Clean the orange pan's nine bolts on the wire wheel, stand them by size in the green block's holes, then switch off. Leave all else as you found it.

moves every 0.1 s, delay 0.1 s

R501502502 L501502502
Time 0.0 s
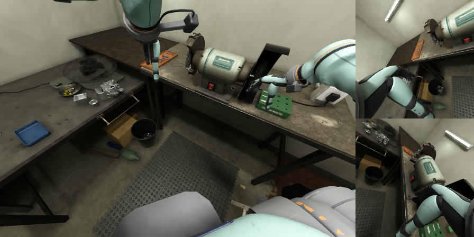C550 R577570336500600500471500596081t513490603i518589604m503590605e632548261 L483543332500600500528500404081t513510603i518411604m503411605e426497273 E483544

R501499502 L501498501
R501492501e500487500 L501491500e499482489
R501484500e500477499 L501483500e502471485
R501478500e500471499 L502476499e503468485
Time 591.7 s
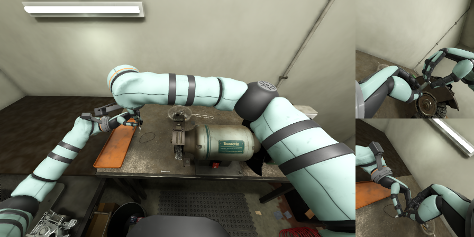C543 R463573330495600505467494594006t513528604i517545605m503548606e548543305 L462583331589501455455500411003t513468604i517453605m503452605e391604262 E502540

hold
hold
hold
Rm501494497
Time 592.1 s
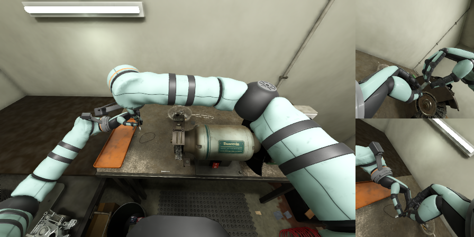C543 R463573330495600505467494594006t513528604i518546605m503548606e548543305 L462583331589501455455500411003t513468604i517453605m503452605e391604262 E502540

Rt501509497
Rt501510497i500495498
Rm500494497
hold
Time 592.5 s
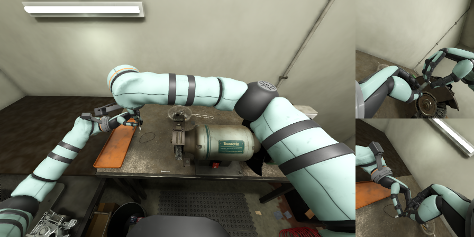C543 R463573330495600505467494594006t513528604i518545605m504548605e548543305 L462583331589501455455500411003t512468604i517453605m503452605e391604262 E502540

Rt501511496
hold
Ri499495498
hold
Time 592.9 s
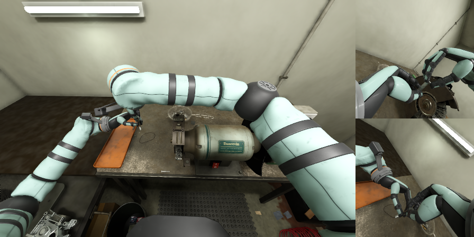C543 R463573330495600505467494594006t513529604i518545605m503548605e548543305 L462583331589501455455500411003t512468604i517453605m503452605e391604262 E502540

Rt500511496m500493497
Ri499494498
Rt501512496
hold
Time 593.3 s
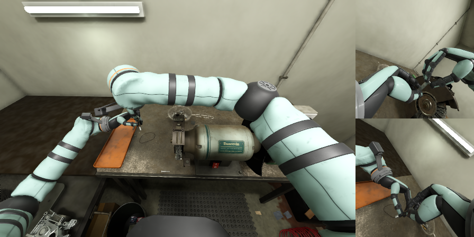C543 R463573330495600505467494594005t513529604i518545605m503548605e548543305 L462583331589501455455500411003t513468604i517453605m503452605e391604262 E502540

hold
hold
hold
hold
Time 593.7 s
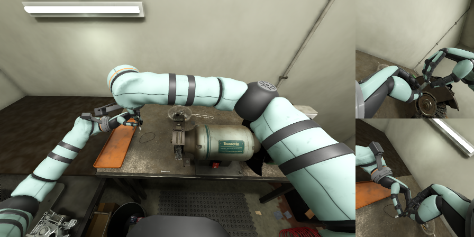C543 R463573330495600505467494594005t513529604i518545605m503548605e548543305 L462583331589501455455500411003t512468604i517453605m503452605e391604262 E502540

hold
hold
hold
hold
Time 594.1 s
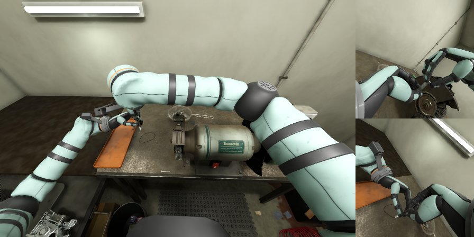C543 R463573330495600505467494594005t513529604i518545605m503548605e548543305 L462583331589501455455500411003t512468604i517453605m503452605e391604262 E502540

hold
hold
hold
hold
